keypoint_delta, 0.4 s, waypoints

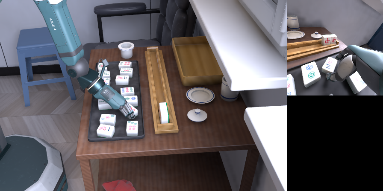R -81 757 941, 36 89 28, 62 0 -78, 31, tips 15 14 124, 15 77 125, 6 44 71. Camera 779, -2 59 81, 100 3 0

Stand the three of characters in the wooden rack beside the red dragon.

R517482505476512475464512505t500505500i500495499m500500496
